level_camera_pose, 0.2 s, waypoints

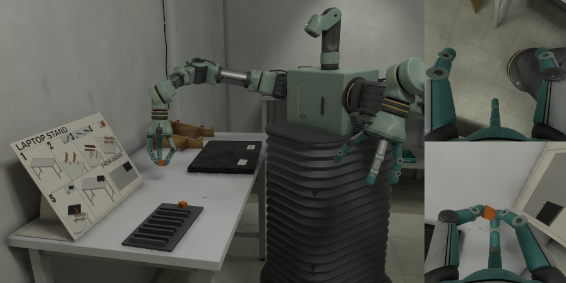R -210 407 1245, -7 98 -17, -92 0 38, 10, tips 0 -29 145, 5 2 147, -4 1 147. L 364 325 837, -34 94 -3, -62 -20 76, 142, tips 0 82 147, 70 -41 147, -71 -41 146. Base. Camera 1245, -1 27 96, 100 5 0
R448602561493598483408500538010t500500500i500500500m500500500 L591581459466594497438480576142t500500500i500500500m500500500 B500500500

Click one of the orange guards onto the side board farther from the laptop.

R448600580492598484409500542047t500536479i458477448m542476448 L591581459466594498438479575142
